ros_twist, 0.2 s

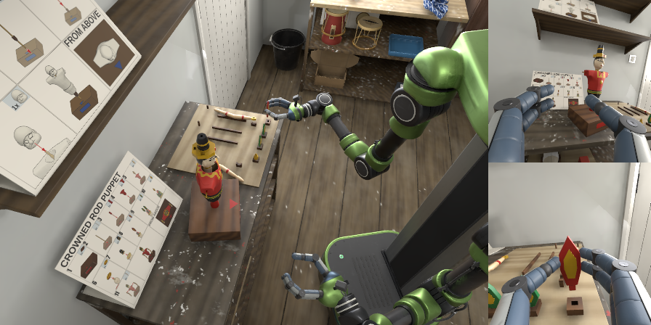R 439 -624 856, 92 -38 -1, -38 -92 0, 26, tips 0 -21 145, 12 22 146, -12 22 147. L 521 130 997, 80 -56 20, -57 -82 1, 46, tips 0 32 146, 12 -31 147, -12 -31 146. Base. Camera 662 423 1877, -6 -60 -80, -99 14 -4

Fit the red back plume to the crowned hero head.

right_twist: {linear: {x: 0.053, y: 0.016, z: 0.220}, angular: {x: 0.00, y: 0.01, z: 0.04}}
right_gripper: {position: 0.011}
right_thumb: {thumb_x: 0.000, thumb_y: 0.000, thumb_z: 0.000}
right_index: {index_x: 0.000, index_y: 0.000, index_z: 0.000}
right_middle: {middle_x: 0.000, middle_y: 0.000, middle_z: 0.000}
left_twist: {linear: {x: 0.000, y: 0.000, z: 0.000}, angular: {x: 0.00, y: 0.00, z: 0.00}}
left_gripper: {position: 0.047}
left_thumb: {thumb_x: 0.000, thumb_y: 0.000, thumb_z: 0.000}
left_index: {index_x: 0.000, index_y: 0.000, index_z: 0.000}
left_middle: {middle_x: 0.000, middle_y: 0.000, middle_z: 0.000}
cmd_vel: {linear: {x: 0.000, y: 0.000}, angular: {z: 0.00}}
